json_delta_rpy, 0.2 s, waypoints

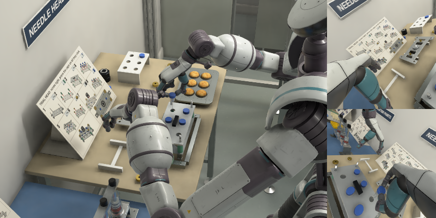R 564 -208 172, 5 1 -100, 81 58 5, 11, tips 25 35 133, 26 78 135, 9 56 79. L 656 52 164, 0 0 -100, -96 27 0, 119, tips 22 14 152, 30 -130 153, 6 -130 155. Base. Camera 41 1201 1349, 28 -72 -64, -94 -35 -3

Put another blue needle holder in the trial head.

{"right": {"position": {"x": 0.0, "y": 0.7, "z": -4.8}, "rotation": {"roll": 0.2, "pitch": 0.1, "yaw": 0.1}, "grip": 0.07, "thumb": {"thumb_x": 0.0, "thumb_y": 1.2, "thumb_z": -0.4}, "index": {"index_x": 0.1, "index_y": -3.1, "index_z": -1.1}, "middle": {"middle_x": 0.0, "middle_y": -1.0, "middle_z": 3.0}}, "left": {"position": {"x": 0.0, "y": 0.1, "z": 0.0}, "thumb": {"thumb_x": 0.0, "thumb_y": 0.0, "thumb_z": 0.1}, "index": {"index_x": 0.4, "index_y": 0.2, "index_z": 1.0}, "middle": {"middle_x": 0.1, "middle_y": -0.7, "middle_z": -0.1}}, "base": {"forward": 0.0, "left": -0.1, "turn_left": 0.0}}
